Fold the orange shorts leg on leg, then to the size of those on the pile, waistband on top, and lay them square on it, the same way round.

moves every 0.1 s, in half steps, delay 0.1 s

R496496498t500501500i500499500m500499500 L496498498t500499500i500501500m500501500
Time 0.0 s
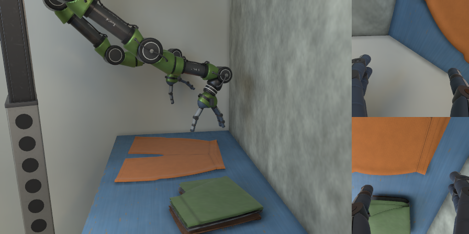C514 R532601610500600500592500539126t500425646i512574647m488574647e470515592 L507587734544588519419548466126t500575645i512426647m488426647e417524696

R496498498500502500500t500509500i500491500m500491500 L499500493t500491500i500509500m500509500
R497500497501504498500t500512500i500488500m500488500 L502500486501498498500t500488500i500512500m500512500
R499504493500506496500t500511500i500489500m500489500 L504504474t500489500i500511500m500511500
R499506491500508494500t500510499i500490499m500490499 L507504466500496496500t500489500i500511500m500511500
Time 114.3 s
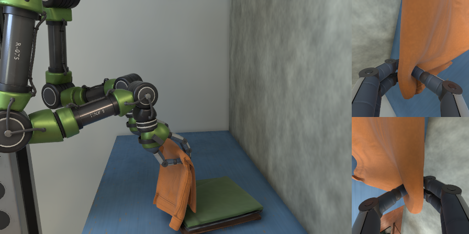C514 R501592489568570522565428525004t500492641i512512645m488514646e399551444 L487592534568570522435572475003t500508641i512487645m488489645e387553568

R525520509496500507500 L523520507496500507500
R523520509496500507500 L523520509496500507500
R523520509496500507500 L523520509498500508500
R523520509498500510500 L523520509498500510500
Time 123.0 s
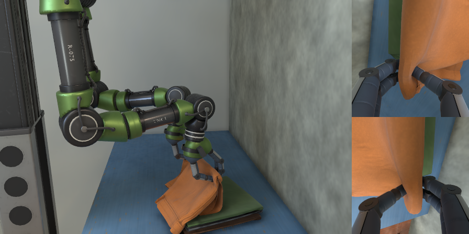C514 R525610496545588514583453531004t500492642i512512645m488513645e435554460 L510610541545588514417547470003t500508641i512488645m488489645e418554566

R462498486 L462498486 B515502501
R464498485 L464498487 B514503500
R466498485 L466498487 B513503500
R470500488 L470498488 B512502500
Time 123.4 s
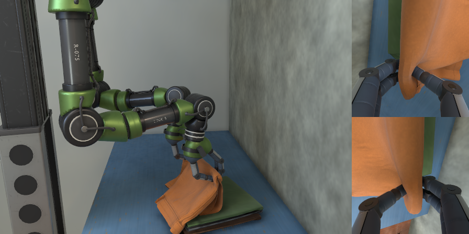C514 R524610496545588514583453531004t500492642i512512645m488513645e435554460 L510610541545588514417547469003t500508641i512488645m488489645e419554570

R473498491 L471500490 B510501500
R477500491 L477498491 B508501500
R481498492 L481498492 B506501500
R485498495 L485498495 B505501500
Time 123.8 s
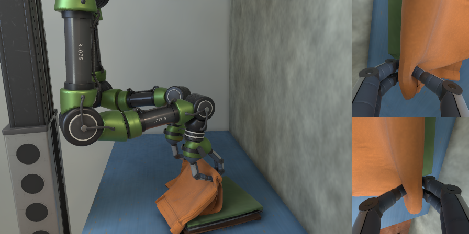C514 R524610496545588514583453531004t500492642i512512645m488513645e434553459 L510610541545588514417547469003t500508641i512488645m488489645e420554573

R488498498 L489500496
L494500499
hold
hold
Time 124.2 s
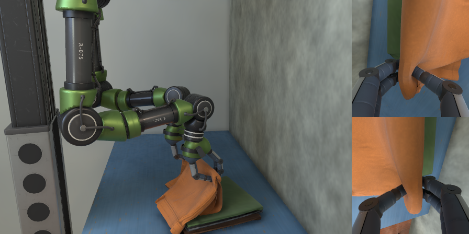C514 R524610496545588514583453531004t500492642i512512645m488513645e434553459 L509610541545588514417547469003t500508641i512488645m488489645e420554573

hold
hold
hold
hold
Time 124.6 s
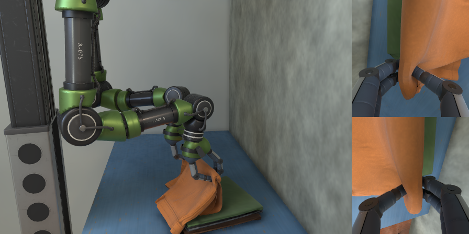C514 R524610496545588514583453531004t500492642i512512645m488513645e434553459 L509610540545588514417547469003t500508641i512488645m488489645e420554573

hold
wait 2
R500500500 L500500500
R504504501500500502500 L504504503500500502500
R509508504499500504500 L509508504499500504500
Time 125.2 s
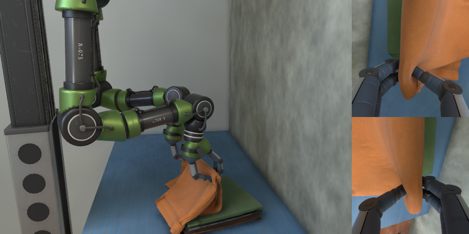C514 R524611496545588514583453531004t500492642i512512645m488513645e434553459 L509611541545588514417547469003t500508641i512488645m488489645e420554573

R513512505499500506500 L513512505499500506500
R519516506496500509500 L519516506496500509500
R525520507496500509500 L525520507496500509500
R529522508496500511500 L529524510496500511500
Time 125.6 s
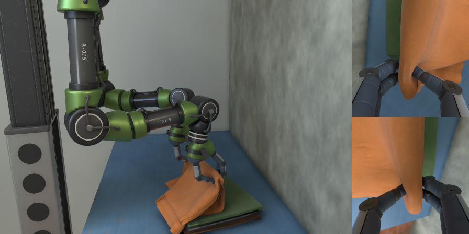C514 R527613497541591513585458532004t500491642i512512645m488513645e440554462 L513613542541590513415543469003t500508641i512488645m488489645e424554571

R531524508498500512500 L531526510496500511500
R533526509497500514500 L533526511495500513500
R533526511497500514500 L533526511497500514500
R533526511495500513500t500524486 L533524511497500514500
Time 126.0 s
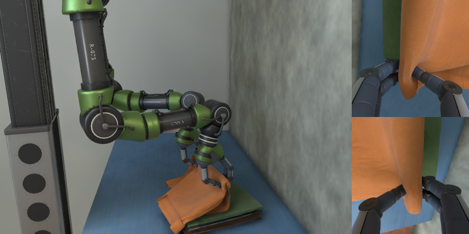C514 R533618499534594511588465532004t500491642i512512645m488513645e449554466 L518618543534594511412535468003t500508641i512488645m488489645e433553569

R533524511495500513500 L531524510495500513500
R529522508495500513500 L531522510495500513500
R527520508495500513500 L527520509496500511500
R525518507498500512500 L525518507498500512500
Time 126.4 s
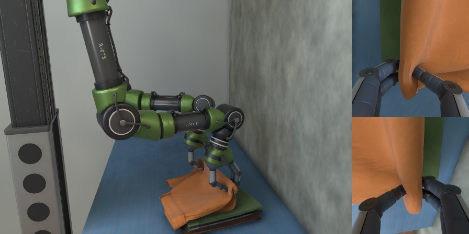C514 R538622500526596508590473533004t500491642i512512645m488513645e459553470 L523622545526596508410528467003t500508641i512488645m488489645e442552567

R523516507498500512500 L523518507498500512500
R523516507498500510500 L523516507496498511500
R523516509496500511500 L525516509496498511500
R525516509496500511500 L525516509496500511500
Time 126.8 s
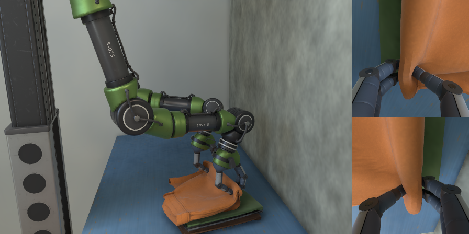C514 R542626501520598507592479533004t500491642i512511645m488513645e468551473 L527626546520598506408521466003t500508641i512488645m488489645e450549566

R525516509496500511500 L525516509496500511500
R525516509496500511500 L523516509496500511500
R523516507496500511500 L523514509496500511500
R523514507496500511500 L523514509498500512500
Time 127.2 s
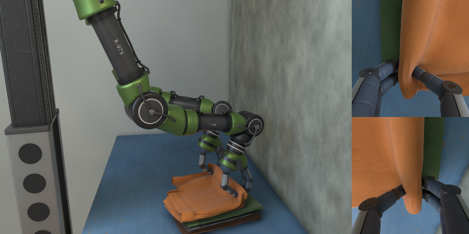C514 R546629503513599504593487534004t500491642i512511645m488513645e478547477 L532629547513599504407513466003t500508641i512488645m488489645e459546566

R521512506496500511500 L523514509498500512500
R521512508498500512500 L521514506498500512500
R519512508498500510500 L519512506496500509500
R519510506498500510500 L517510506496500509500
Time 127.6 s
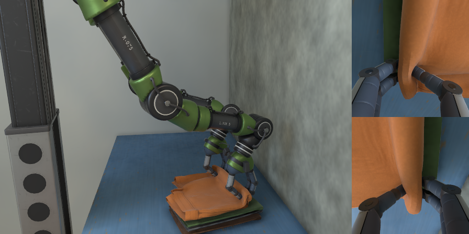C514 R550631504506600502594494534004t500491642i512511645m488513645e488542480 L535632549506600502406506466003t500508641i512488645m488489645e470541565

R515508505496500507500 L515508507496500507500
R513506505496500507500 L513508507496500507500
R509506504 L509506506
R507506504499498504500 L507504504499500504500
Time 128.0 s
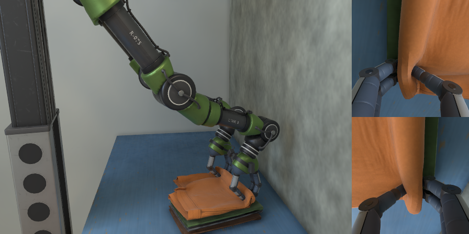C514 R552633505501600500594499534004t500491642i512512645m488513645e497536484 L538633550501600500406501466003t500508641i512488645m488489645e479535565

R506506501
R502504500
R502504500500500500500
hold
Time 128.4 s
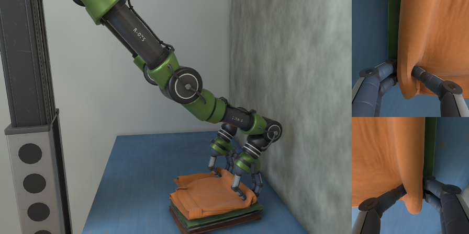C514 R553633505500600500594500534004t500491642i512512645m488513645e500534485 L538633550500600500406500466003t500508641i512488645m488489645e482532565

L500500502500500500500
hold
hold
hold
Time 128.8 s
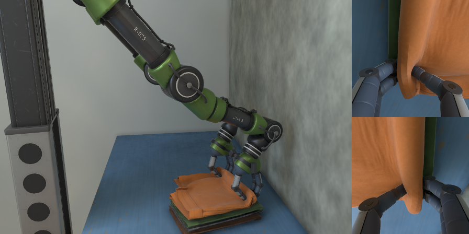C514 R553633505499600500594501534004t500491642i512512645m488513645e501533485 L539633550500600500406500466003t500508641i512488645m488489645e482532565

R498502500
R500502500t500522488i500481491m500480491 Lt500480489i500519491m500518491
R502500500500500498500t500510496i500490496m500489496 L502498500t500491497i500510496m500509496
R504500501501500496500t500494502i500504500m500503500 L502496500500500498500t500507503i500497501m500495501
R504500501t500488503i500508501m500507501 L504496503501500496500t500513504i500492501m500491501
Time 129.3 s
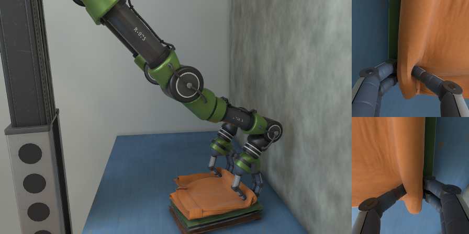C514 R553633505500600500594500534006t500490642i512512646m488513646e500533485 L539633550500600500406500466004t500509642i512488645m488489645e483532565

R504498501501500494500t500485503i500511501m500510501 L502496502t500517504i500489501m500488501
Rt500486503i500510501m500509501 L502496502501500496500t500516503i500489501m500489501
R498496502501500496500t500486502i500509500m500509500 L502494500501500496500t500515502i500491500
R498496502501500496500t500489501i500504500m500504500 Lt500511501i500496500m500497500
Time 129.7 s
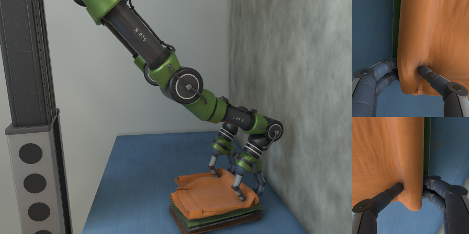C514 R555633506502600500594498534029t500477645i512523647m488523647e499534484 L540633550502600500406502466030t500524645i512477647m488477646e481533565

R500496502t500488501i500503500m500503500 L500496500503500496500t500511501i500497500m500497500
R502498500503500496500t500491500 L500496502t500508500
R502498500t500491500i500503500m500504500 L502496502501500496500t500508500i500497500m500496500
R502496500501500496500m500503500 L502496502501500496500i500497500
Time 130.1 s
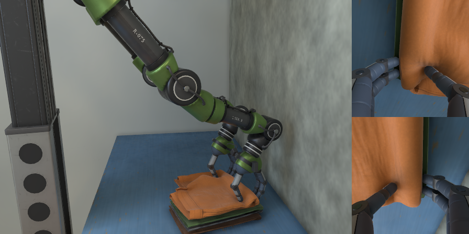C514 R556632506504600501594496534043t500466646i512527647m488527647e498535484 L541632551504600501406504466044t500535646i512473647m488473647e480534565

R502496500501500496500t500493500i500505500m500505500 L502496502501500496500t500505499i500495500m500495500
R502496500501500496500 L504496501
R502496500501500496500t500494500i500505500m500505500 L502496500501500496500t500504499i500495500m500495500
R502496502501500496500t500496500 L504494501
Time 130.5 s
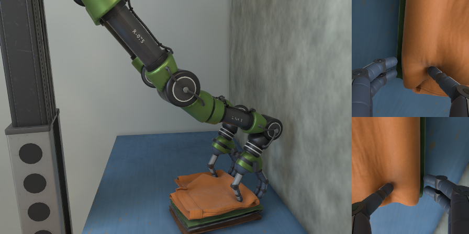C514 R556632506506600502594494534054t500461646i512532647m488531647e497536484 L542632551505600502406506466053t500539645i512468647m488469647e479534565

R502496502t500495500i500505500m500505500 L502494502501500496500t500504500i500495500m500495500
R502496502501500496500t500497500 L502494502501500496500
R502494500t500495499i500505500m500505500 L502496502t500504500i500495500m500495500
R502496500501500496500t500497499 L502496502501500496500
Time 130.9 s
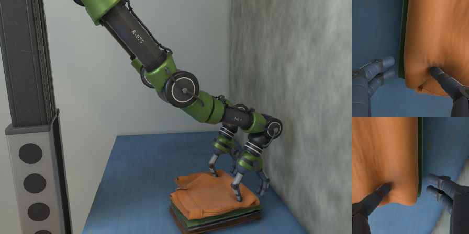C514 R557632507507600502594492534062t500457645i512536647m488536647e496536484 L543631551508600502406508466061t500542645i512464647m488464647e478535565

R504494501503500496500t500495499i500505500m500505500 L502496502t500504500i500495500m500495500
R504496501503500496500t500497500 L502496502503500496500
Rt500498500 L502496500t500502501
R500496502500500498500t500503501
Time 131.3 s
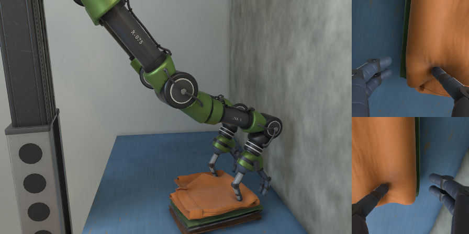C514 R558631507509600503594490534071t500453645i512541647m488541647e496537483 L544631552509600503406510466069t500546645i512459647m488460647e477536565

Rt500504501 L500498500t500500501
Rt500504501 Lt500499500
R498498500 Lt500498500
Lt500498500
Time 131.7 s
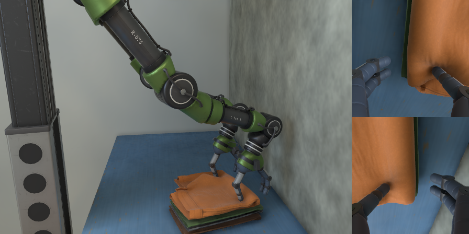C514 R558631507510599503594490534068t500456646i512541647m488541647e496537483 L544631552510599504406510466069t500545646i512459647m488459647e478536565

Rt500501500 Lt500498500
Rt500501500 Lt500498500
Lt500498500
Rt500497500i500504500m500504500 Lt500502500i500496500m500495500
R498494500500500498500 L498494500500500498500t500503500
R498490500501500496500t500496500m500504500 L498488500501500494500m500496500
R498482500502500492500t500498500 L498482500502500492500t500502500
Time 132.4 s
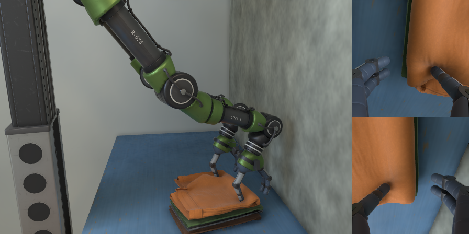C514 R559631507510599503593489534072t500455646i512544647m488544647e495537483 L544631552510599504407511466072t500545646i512456647m488455647e476536565

R498476502504500489500 L498476502502500488500
R500470502505500485500 L498470502505500487500
R498466502505500485500 L498466502505500485500
R498464500505500485500 L498464500505500485500
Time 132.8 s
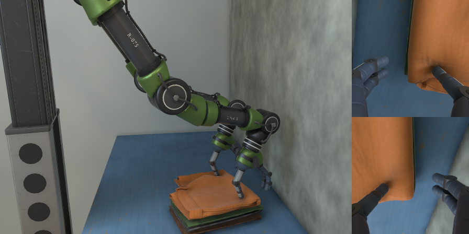C514 R559627507517598506593483534075t500453646i512545647m488545647e488542480 L544627552517598505407517466074t500546646i512455647m488455647e469541566

R498466500505500485500t500496500i500505500m500505500 L498466500505500485500t500504500i500495500m500496500
R496468497505500485500t500493500i500508500m500508500 L498468502505500485500t500508500i500492500m500492500
R495468497503500484500t500493500 L494468501505500485500
R489466494504500482500 L488466500506500483500
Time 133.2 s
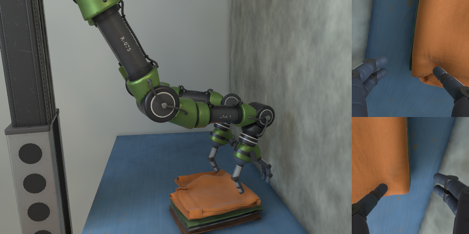C514 R559621507525596509591473533084t500449646i512550647m488550647e480546478 L545621552525596508409527467084t500551646i512450647m488450647e462545566

R485464493506500483500 L482466498506500483500
R482464490506500481500 L478464500506500481500
R480464488506500481500 L476464499506500481500
R476464487506500481500 L474462499506500481500
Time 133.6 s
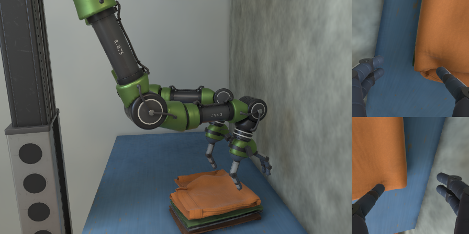C514 R557615506535593511587463532090t500446646i512552647m488553647e471550474 L542615552535593511413537468090t500554646i512448647m488447647e452549566

R476464487506500481500 L472462498506500481500
R475464485506500481500 L470464498506500481500
R475464485506500481500 L470466498506500481500
R473466484506500483500 L470468498506500483500
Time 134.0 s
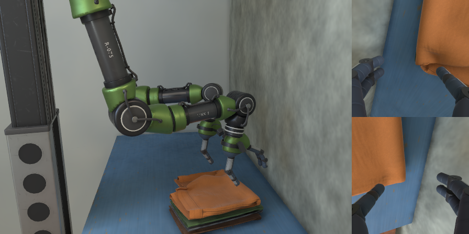C514 R554609503545588515583453530090t500446646i512553647m488553647e461552470 L538609552545588515417547470090t500554646i512447647m488447647e442552568

R474468487506500483500 L470468498506500483500
R474472487505500485500 L471472500505500485500
R478474487505500487500 L474474499505500487500
R480478488502500488500 L478478500504500489500
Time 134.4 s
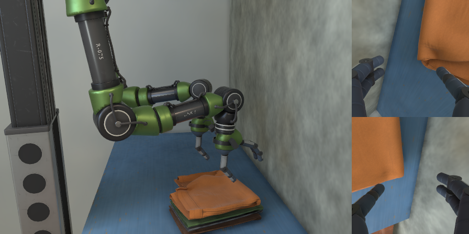C514 R550604501553583518578444529090t500446646i512553647m488553647e452554466 L534604551553583517422556471090t500554646i512447647m488447647e433553569

R484480491502500490500 L480480500502500490500
R487486493502500492500 L484486499502500492500
R491490496 L488490500501500494500
R493494496501500496500
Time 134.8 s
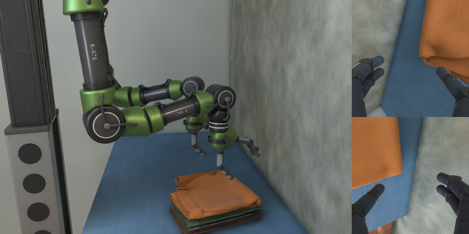C514 R547601500558580519575439528090t500446646i512553647m488553647e447554465 L531601551558579519425561472090t500554646i512447647m488447647e429554570

hold
R498498500 L498498500
hold
hold
R494498499t500495500i500506500m500505500 L494498499t500505500i500495500m500495500
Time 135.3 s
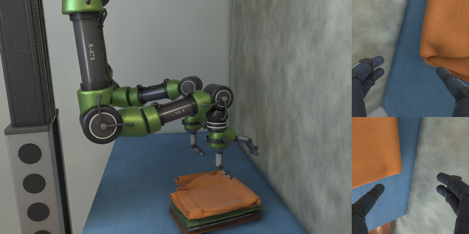C514 R547600499559579519574438528090t500446646i512553647m488553647e446554465 L530600551558579519426561472090t500554646i512447647m488447647e428554570

R488496498 L488496498500500498500
R479494494500500498500 L481494494i500495500
R471492492 L473492492501500496500
R461490490503500496500 L464488489501500496500
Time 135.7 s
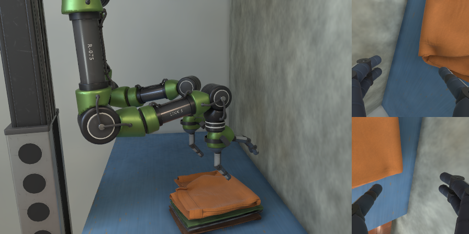C514 R545600498559578519573438528099t500441646i512558647m488557647e444554463 L528600550559578519427562473099t500559646i512442647m488443647e426554571

R456486487503500495500 L454488485501500496500
R448486485503500495500 L448486483501500494500
R444484483501500494500 L442486482503500495500
R440484484501500494500 L440484482504500493500
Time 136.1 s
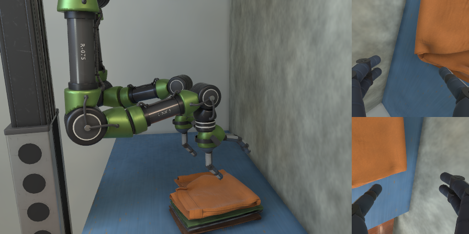C514 R537598496561576520572436527099t500441646i512558647m488558647e435553460 L520598548561576520429565473099t500559646i512442647m488442647e419554573

R438482483502500492500 L439482479
R436482483502500492500 L437482479501500494500
R435482481502500492500 L437482479501500494500
R436482481501500494500 L437482479502500492500
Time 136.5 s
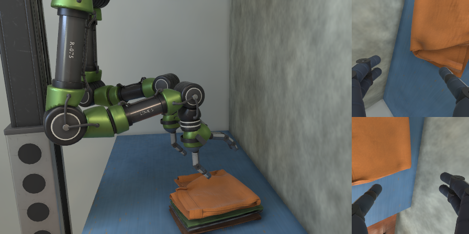C514 R527595493564574521569432526099t500441646i512558647m488558647e423551455 L510595544564574521431567474099t500559646i512442647m488442647e411553578

R438482481503500495500 L439484479502500492500
R444484485503500495500 L442486482501500494500
R448486485503500495500 L448486483501500494500
R456488487501500494500 L456488487
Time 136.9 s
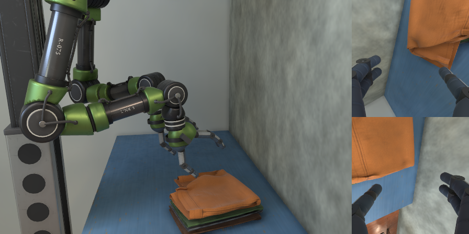C514 R517592490567571522567430525099t500441646i512558647m488558647e412547451 L500592541567571522434570475099t500559646i512442647m488442647e406552584

R462490488 L464490489501500496500
R471492492501500496500 L473492491
R480496496 L481496494
R490496498
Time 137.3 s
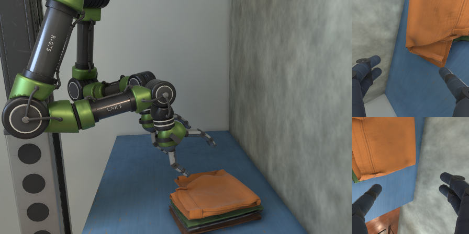C514 R512591488568570522565428525099t500441646i512558647m488558647e405543448 L495591539568570522435572475099t500559646i512442647m488442647e405551588

L496498499
R498500500
hold
hold
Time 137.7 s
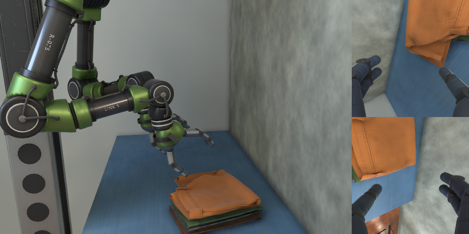C514 R511590488568569522565428525099t500441646i512558647m488558647e405543447 L495590539568570522435572475099t500559646i512442647m488442647e405551588

hold
hold
hold
hold
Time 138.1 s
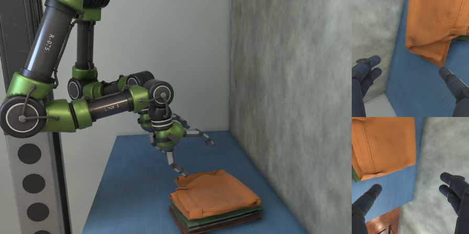C514 R511591488568569522565428525099t500441646i512558647m488558647e405543447 L495590539568570522435572475099t500559646i512442647m488442647e405551588

hold
hold
hold
hold
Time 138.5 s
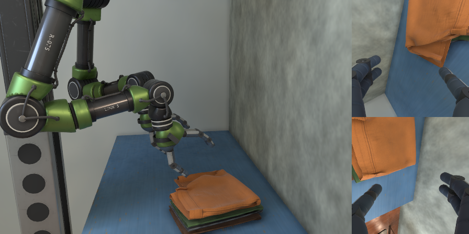C514 R511591488568569522565428525099t500441646i512558647m488558647e405543447 L495590539568570522435572475099t500559646i512442647m488442647e405551588

done
